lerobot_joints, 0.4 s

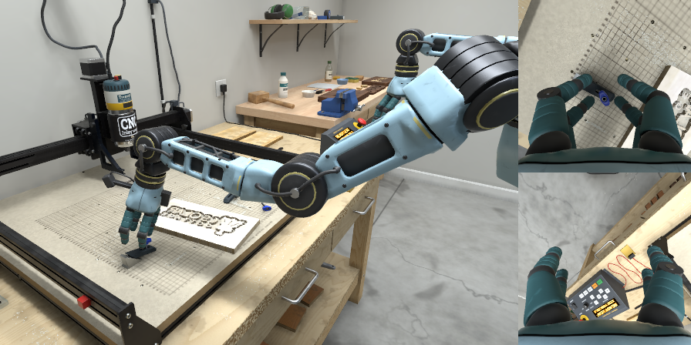R joints 90 -3 -84 45 -94 94 138, 569 12 209, 0 0 -100, 0 100 0, 112, tips 19 -66 131, 19 66 131, -19 66 131, -19 -66 131. L joints 26 39 42 55 -1 -84 114, 373 738 52, 6 30 -95, 98 -21 0, 33, tips 19 25 131, 19 -24 131, -19 -23 131, -19 23 131. Torso joints 767. Camera -309 598 481, 90 -18 -40, -20 -98 0
{"right_j1.pos": 90.0, "right_j2.pos": -2.7, "right_j3.pos": -83.7, "right_j4.pos": 45.3, "right_j5.pos": -94.5, "right_j6.pos": 94.5, "right_j7.pos": 137.8, "right_grip.pos": 100, "right_thumb_x.pos": 18.6, "right_thumb_y.pos": -65.8, "right_thumb_z.pos": 131.2, "right_index_x.pos": 18.6, "right_index_y.pos": 65.7, "right_index_z.pos": 131.2, "right_middle_x.pos": -18.6, "right_middle_y.pos": 65.7, "right_middle_z.pos": 131.2, "right_ring_x.pos": -18.6, "right_ring_y.pos": -65.7, "right_ring_z.pos": 131.2, "left_j1.pos": 26.3, "left_j2.pos": 39.0, "left_j3.pos": 42.2, "left_j4.pos": 55.1, "left_j5.pos": -0.6, "left_j6.pos": -83.9, "left_j7.pos": 114.4, "left_grip.pos": 29, "left_thumb_x.pos": 18.6, "left_thumb_y.pos": 24.7, "left_thumb_z.pos": 131.0, "left_index_x.pos": 18.6, "left_index_y.pos": -24.4, "left_index_z.pos": 130.9, "left_middle_x.pos": -18.6, "left_middle_y.pos": -22.8, "left_middle_z.pos": 130.9, "left_ring_x.pos": -18.6, "left_ring_y.pos": 22.8, "left_ring_z.pos": 131.1, "t1.pos": 767.4}

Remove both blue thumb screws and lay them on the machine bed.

{"right_j1.pos": 90.0, "right_j2.pos": -2.7, "right_j3.pos": -83.7, "right_j4.pos": 45.2, "right_j5.pos": -94.5, "right_j6.pos": 94.4, "right_j7.pos": 137.7, "right_grip.pos": 100, "right_thumb_x.pos": 18.6, "right_thumb_y.pos": -65.8, "right_thumb_z.pos": 131.2, "right_index_x.pos": 18.6, "right_index_y.pos": 65.7, "right_index_z.pos": 131.2, "right_middle_x.pos": -18.6, "right_middle_y.pos": 65.7, "right_middle_z.pos": 131.2, "right_ring_x.pos": -18.6, "right_ring_y.pos": -65.7, "right_ring_z.pos": 131.2, "left_j1.pos": 25.1, "left_j2.pos": 46.5, "left_j3.pos": 39.5, "left_j4.pos": 47.3, "left_j5.pos": 20.7, "left_j6.pos": -83.9, "left_j7.pos": 57.5, "left_grip.pos": 28, "left_thumb_x.pos": 18.6, "left_thumb_y.pos": 23.7, "left_thumb_z.pos": 131.0, "left_index_x.pos": 18.6, "left_index_y.pos": -24.0, "left_index_z.pos": 130.8, "left_middle_x.pos": -18.6, "left_middle_y.pos": -23.6, "left_middle_z.pos": 131.1, "left_ring_x.pos": -18.6, "left_ring_y.pos": 23.5, "left_ring_z.pos": 131.3, "t1.pos": 767.4}
